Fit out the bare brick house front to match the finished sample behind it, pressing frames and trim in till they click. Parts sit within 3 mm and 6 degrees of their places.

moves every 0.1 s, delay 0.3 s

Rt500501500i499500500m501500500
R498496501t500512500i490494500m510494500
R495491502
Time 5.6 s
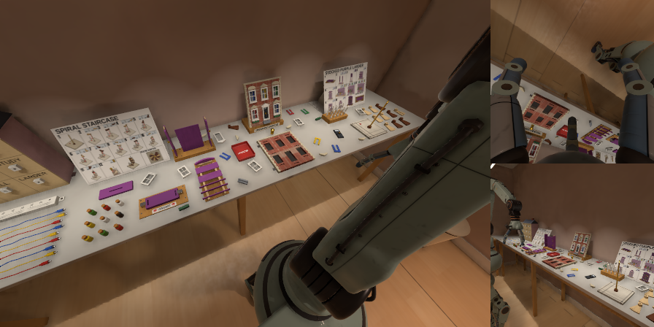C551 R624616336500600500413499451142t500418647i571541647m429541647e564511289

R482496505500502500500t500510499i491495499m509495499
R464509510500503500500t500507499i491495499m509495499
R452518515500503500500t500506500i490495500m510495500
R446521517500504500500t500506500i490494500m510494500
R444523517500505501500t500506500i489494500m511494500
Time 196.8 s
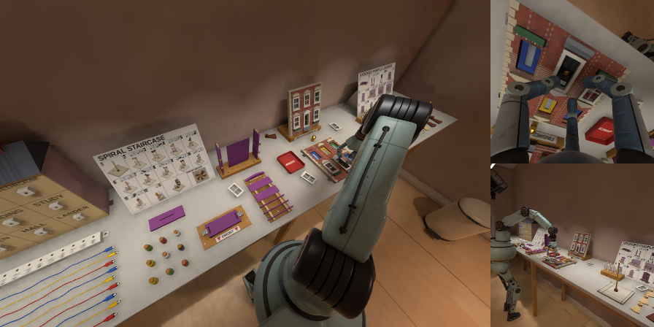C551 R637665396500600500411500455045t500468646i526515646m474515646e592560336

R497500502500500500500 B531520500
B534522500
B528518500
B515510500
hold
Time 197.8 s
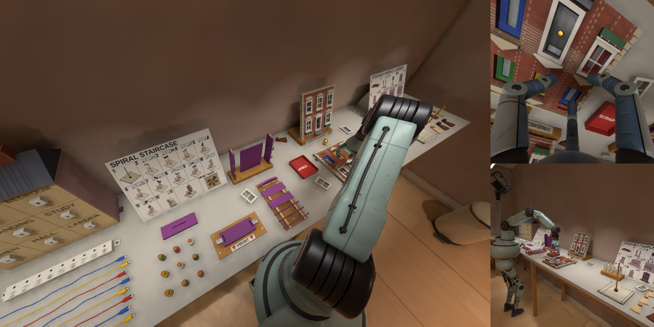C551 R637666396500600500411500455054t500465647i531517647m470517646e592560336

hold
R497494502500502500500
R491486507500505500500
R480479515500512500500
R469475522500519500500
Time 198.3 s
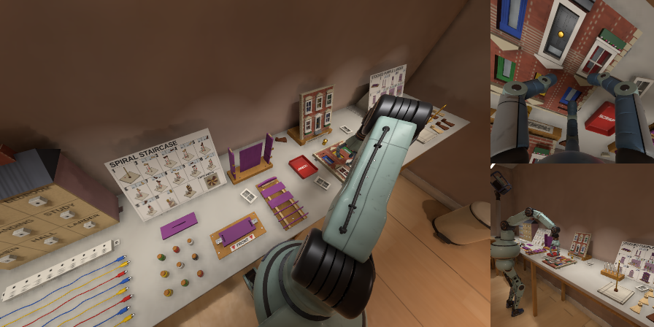C551 R637665396500600500411500455054t500465647i531517647m470517646e592560336

R462470528500523500500
R459469530500525501500
R458468531500526501500
R458469530500526501500
R457469529500526501500
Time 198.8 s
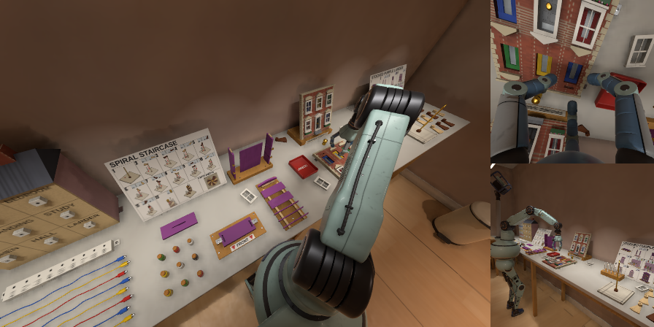C551 R625654406500600500402500481054t500465647i531517647m470517646e584555338

R456470528500527501500
R454472525500528501500
R451474522500529501500
R448477519500530500500
R446480515500531501500
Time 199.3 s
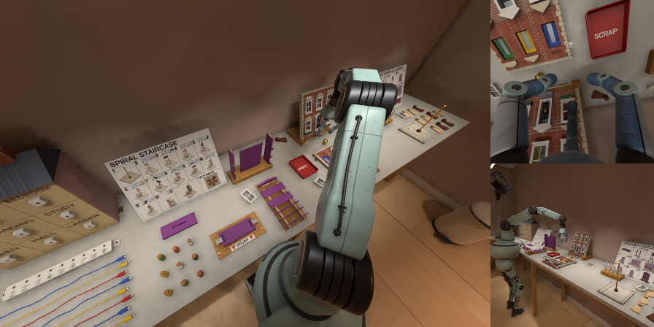C551 R601636422500600500405500531054t500465647i531517647m470517646e571554343

R444483510500531501500
R441486505500532501500
R441491499500532501500
R442495495500531501500
R442499492500530501500
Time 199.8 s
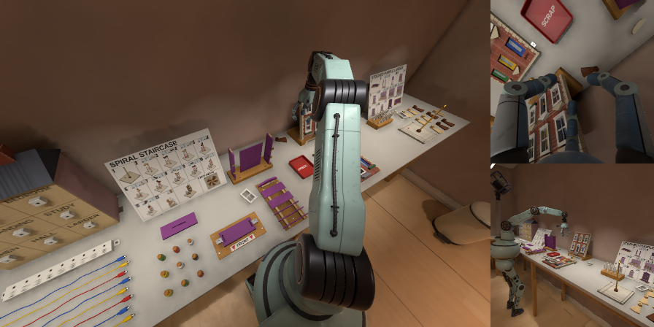C551 R572624432500600500437500578054t500465647i531517647m470517646e557554346

R443506490499529501500
R448515490499527501500
R453524491500525500500
R461533492500520500500
R469538494500516501500
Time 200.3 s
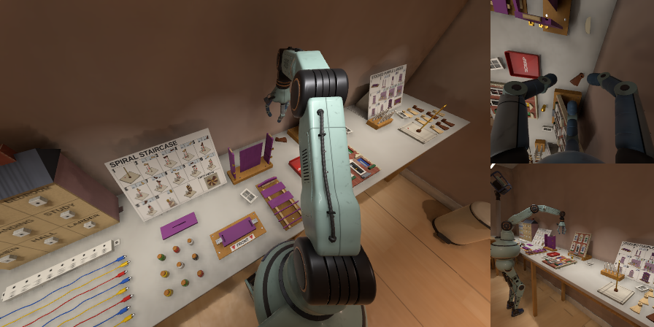C551 R540622429500600500491500600054t500465647i531517647m470517646e542547343

R477542496500512501500
R483545496500509501500
R488545497500506501500
R491544499501504500500
R495543499501503500500
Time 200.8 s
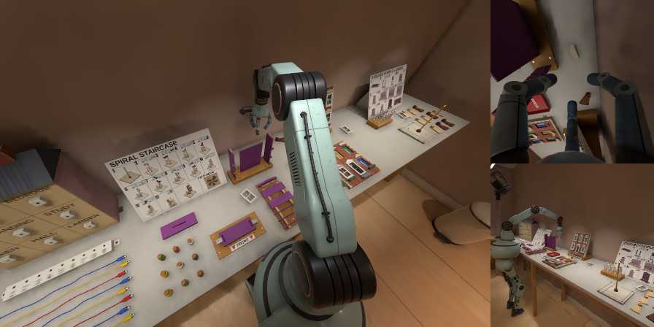C551 R519640425500600500526500596054t500465647i531517647m470517646e532550344

R497541499
R499532500
R500521500
R500510500
hold
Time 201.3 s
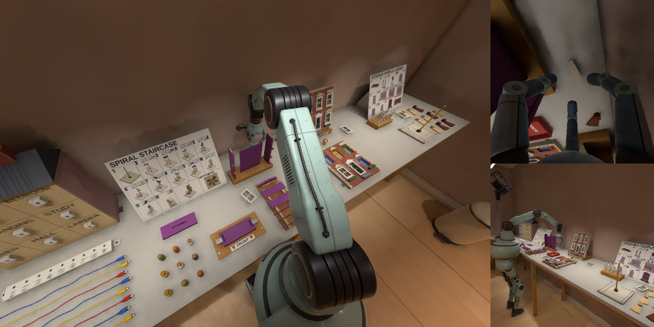C551 R515665424500600500534500594054t500465647i531517647m470517646e529561349

hold
R500507500t500505500i495498500m504498500
R500515500
R499521500t500505500i495498500m504498500
R499522501t500505500i495497500m504497500
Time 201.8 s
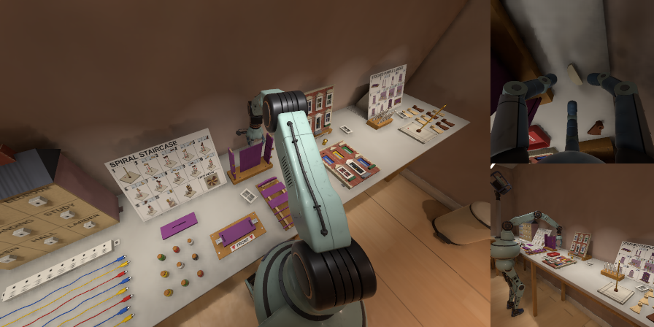C551 R515671424500600500534500594054t500465647i531517647m470517646e528564350

R500517500500501500500t500505500i495497500m504497500
R500510500t500505500i495497500m504497500
R500505500500500500500t500505500i495497500m504498500
Rt500505500i495497500m504498500
Rt500505500i495497500m504498500
